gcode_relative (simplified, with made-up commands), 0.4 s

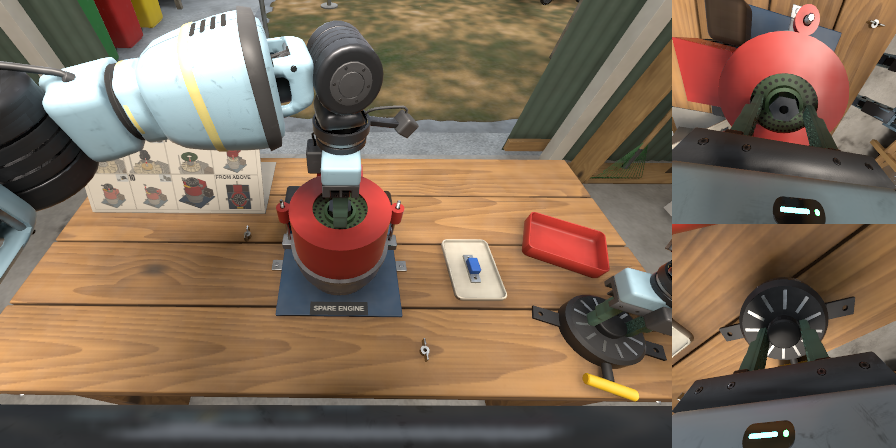R 355 -475 45, -1 0 -100, -36 -93 1, 43. L 492 -6 197, -1 0 -100, -100 1 1, 57. Base. Head 0 52. Camera 181 0 543, 62 0 -79, 0 -100 0

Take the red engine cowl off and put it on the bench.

T1 G91 G1 X0.3 Y0.1 Z-1.0 A0.0 B0.0 C0.0 S59.7
T2 G91 G1 X0.2 Y0.1 Z-3.9 A0.0 B0.0 C0.0 S71.1
